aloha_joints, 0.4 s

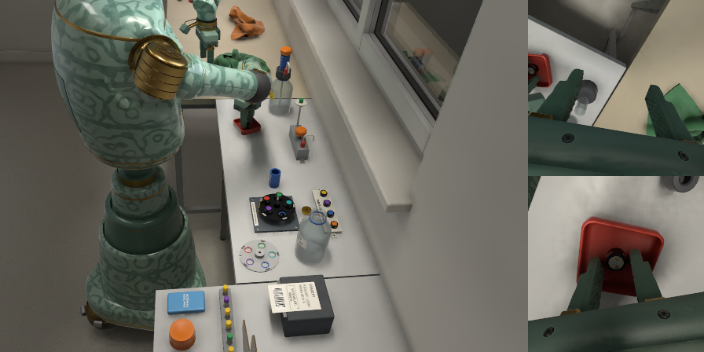R joints 71 -11 -103 59 -131 84 -72, 416 103 27, 0 1 -100, 84 55 1, 31. L joints 106 69 -117 136 -127 91 -139, 320 279 196, 0 1 -100, 0 100 1, 70. Torso joints 386. Camera -139 -1187 1004, 34 67 -66, 92 -38 8
[1.851, 1.203, -2.040, 2.381, -2.208, 1.585, -2.428, 0.64, 1.231, -0.196, -1.803, 1.026, -2.290, 1.463, -1.254, 0.28, 0.386]

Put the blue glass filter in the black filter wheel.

[1.853, 1.203, -2.039, 2.383, -2.207, 1.587, -2.429, 0.64, 1.368, 0.001, -1.787, 1.341, -2.290, 1.566, -1.296, 0.28, 0.386]
